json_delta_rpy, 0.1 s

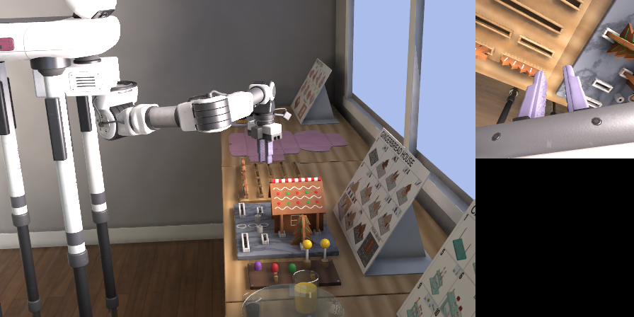R 682 122 945, 0 0 -100, 66 -75 0, 22. Base. Camera 589 -1731 1529, 0 95 -30, 100 -1 -4

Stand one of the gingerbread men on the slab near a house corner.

{"arm": {"position": {"x": -5.5, "y": 10.2, "z": -0.8}, "rotation": {"roll": 0.0, "pitch": 0.0, "yaw": 4.2}}}
